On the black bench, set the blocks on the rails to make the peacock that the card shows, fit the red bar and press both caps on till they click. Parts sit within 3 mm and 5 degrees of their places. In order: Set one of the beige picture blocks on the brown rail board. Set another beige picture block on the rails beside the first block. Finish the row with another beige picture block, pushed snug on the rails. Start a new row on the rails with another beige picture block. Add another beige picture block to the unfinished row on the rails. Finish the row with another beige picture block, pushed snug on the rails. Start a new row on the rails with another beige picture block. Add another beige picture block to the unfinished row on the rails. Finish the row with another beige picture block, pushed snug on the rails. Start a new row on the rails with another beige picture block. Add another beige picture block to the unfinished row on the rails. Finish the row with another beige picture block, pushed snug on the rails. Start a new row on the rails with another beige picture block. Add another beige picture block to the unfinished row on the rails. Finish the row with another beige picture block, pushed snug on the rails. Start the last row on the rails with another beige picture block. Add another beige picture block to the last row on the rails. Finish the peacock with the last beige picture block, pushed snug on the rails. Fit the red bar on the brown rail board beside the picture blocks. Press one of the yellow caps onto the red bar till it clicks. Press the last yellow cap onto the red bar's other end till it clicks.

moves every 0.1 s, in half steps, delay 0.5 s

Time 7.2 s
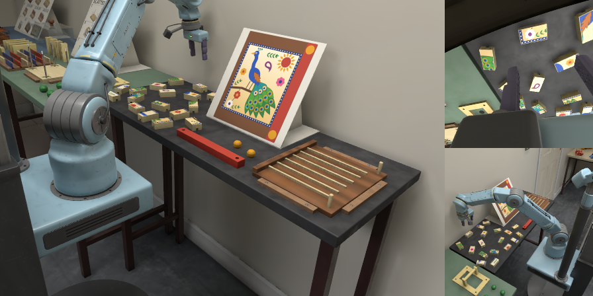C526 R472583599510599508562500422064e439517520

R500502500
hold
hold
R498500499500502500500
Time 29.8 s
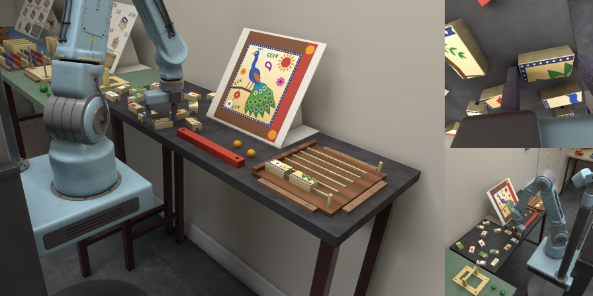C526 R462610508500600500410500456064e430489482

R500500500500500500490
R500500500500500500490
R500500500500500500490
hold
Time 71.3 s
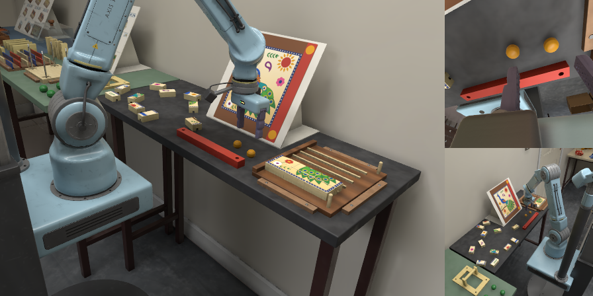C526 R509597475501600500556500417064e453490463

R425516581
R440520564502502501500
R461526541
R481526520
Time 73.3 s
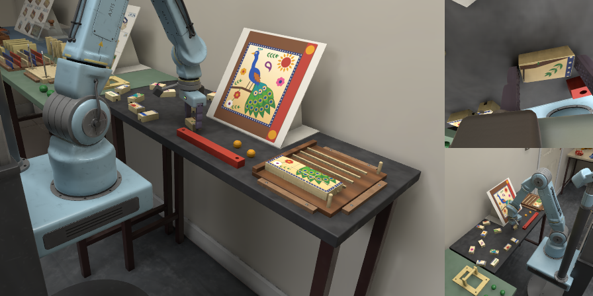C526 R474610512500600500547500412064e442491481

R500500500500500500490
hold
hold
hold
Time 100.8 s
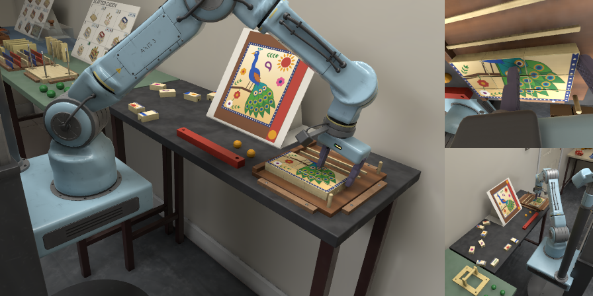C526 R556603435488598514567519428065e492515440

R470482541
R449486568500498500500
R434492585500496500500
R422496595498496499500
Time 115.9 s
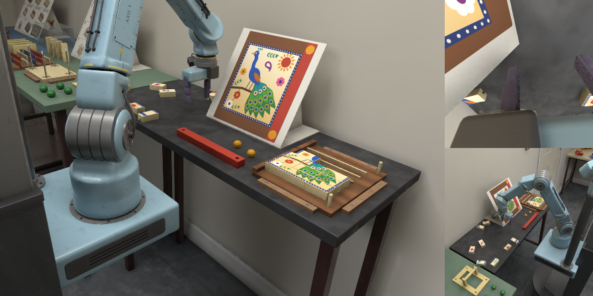C526 R485597532501600499432500427064e445498481

R537516577
R528520546501500498500
R515520523
R507514508
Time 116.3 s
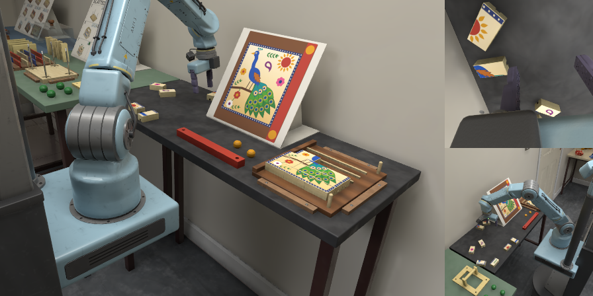C526 R489597560513599499441507420064e444512498

hold
hold
hold
R502512501
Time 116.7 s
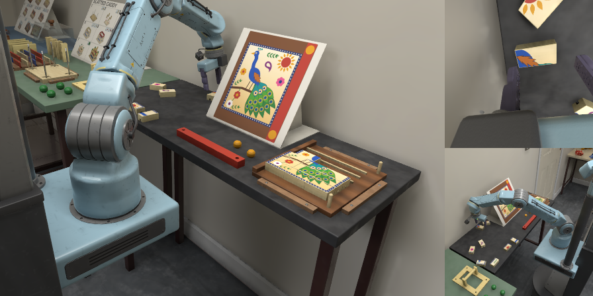C526 R496600577517599500441510420064e449527510

R501524503
R501528503
R500526500
hold
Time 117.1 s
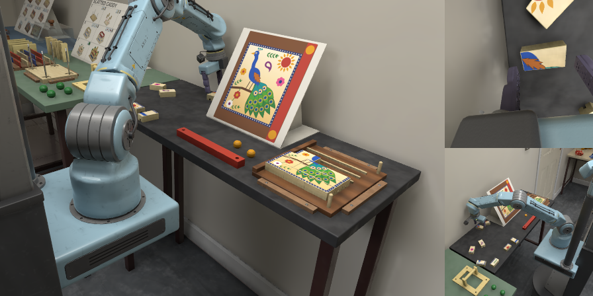C526 R497602578517599500441510420064e450529511

R500506500
hold
R500500500500500500460
R500500500500500500460
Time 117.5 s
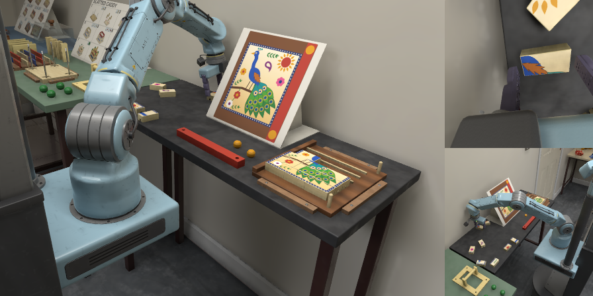C526 R497606579517598500441510420064e450530512

R500500500500500500460
R500500500500500500490
R500500500500500500490
R500500500500500500490
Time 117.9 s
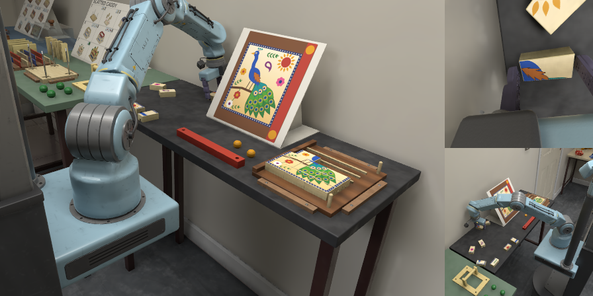C526 R497608579517598500441510420064e450531513

hold
hold
hold
hold
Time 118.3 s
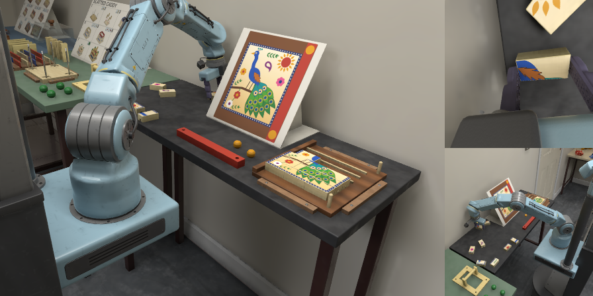C526 R497608579517598500441510420056e450531513

R500484500
R497464496
R488450485
R476450468500496500500
R461458440500490500500
R452470417500486500500
R453482399499480502500
R460492385497474505500
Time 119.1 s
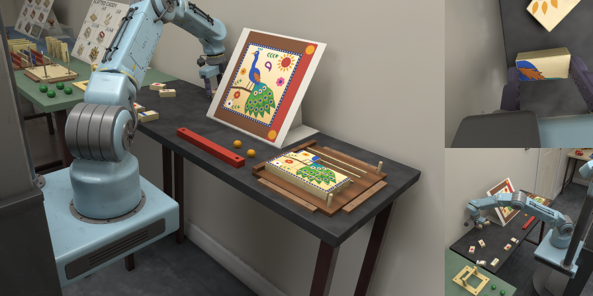C526 R497604579517599500441510420055e450529511

R474496375495470509500
R488498370495466513500
R506500370494462517500
R523500372492460516500
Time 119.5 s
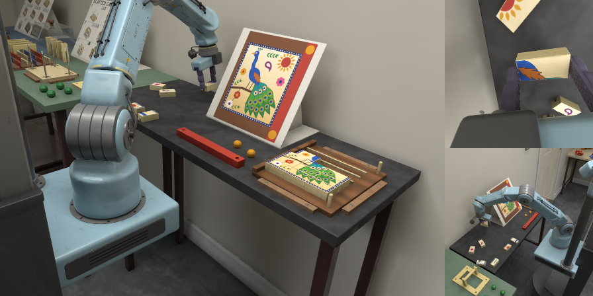C526 R489595566517598502446511416055e443514501

R538500378491460513500
R548498383493458510500
R560500387495456506500
R569498387499456502500
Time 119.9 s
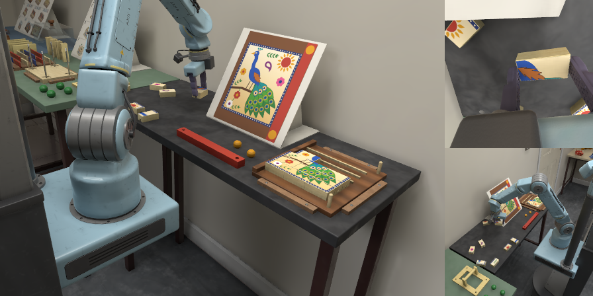C526 R483594540511599504466507406055e443498481

R575500392500456500500
R580500397501458498500
R585500404505460496500
R587500405508462493500
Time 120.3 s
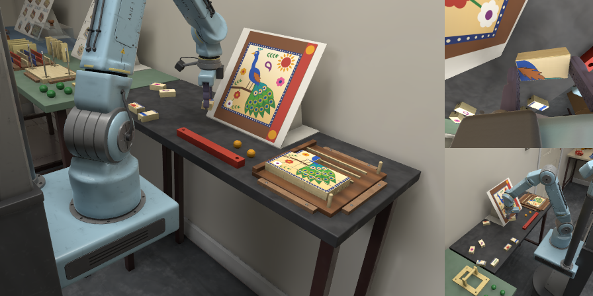C526 R490595514501600501495501400055e451491466

R592500408514464491500
R595500411515466492500
R597500411513468493500
R597500415509472496500
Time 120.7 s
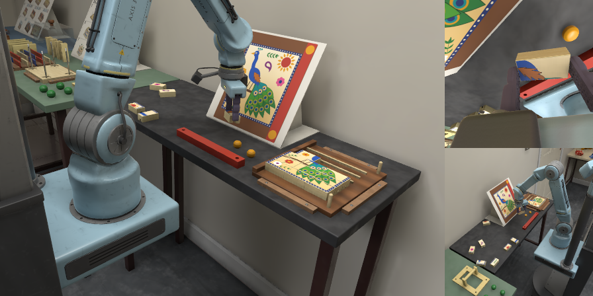C526 R506595491500600501528501404055e458489454

R600502419508478497500e569526475
R602504420504482500500
R590506429500488500500
R577510443
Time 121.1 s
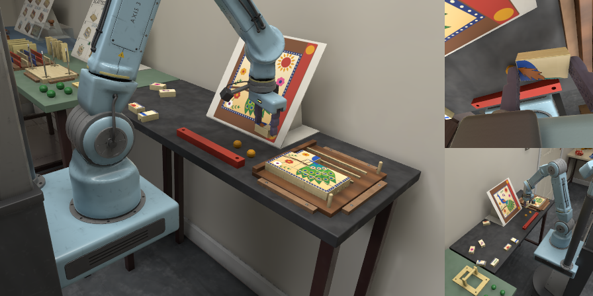C526 R525595471504599511554507416055e468489445

R553514462
R531518480
R512514490
R504506497
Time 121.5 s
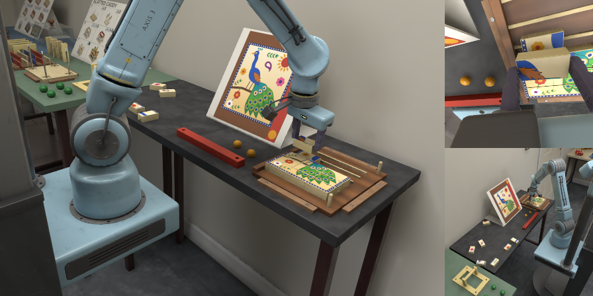C526 R547595453504598518568511427055e482494439

hold
hold
hold
hold
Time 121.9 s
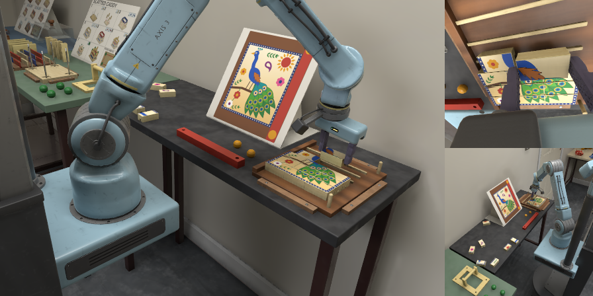C526 R559598444503598517569510429055e492500436

R498510499
R499520497
R499522497
R498518499
R498514499
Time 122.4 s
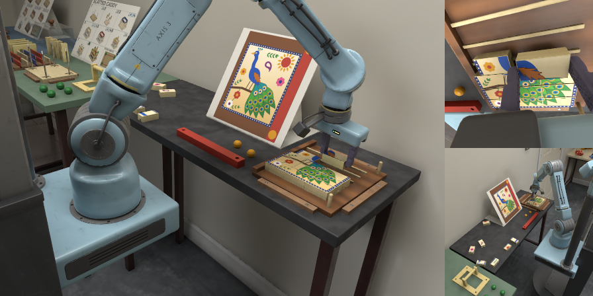C526 R560598443504598517569510428055e493500436

R498512499
R495508506
R489506512
R486504515
